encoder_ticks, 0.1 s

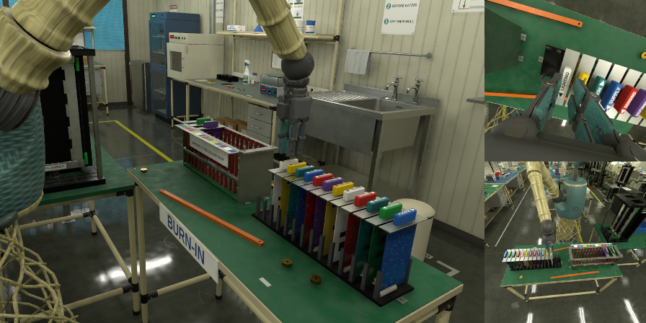R joints 146 25 -1 102 -29 -45 16, 727 -425 240, 0 0 -100, -17 -98 0, 22. Torso joints 671. Base. Camera -84 -1080 538, 65 69 -32, 73 -68 4
3710,2335,2038,3206,1716,1537,2230,22,671,0,0,2048

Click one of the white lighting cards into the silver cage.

3703,2334,2038,3205,1716,1543,2231,22,670,0,0,2048
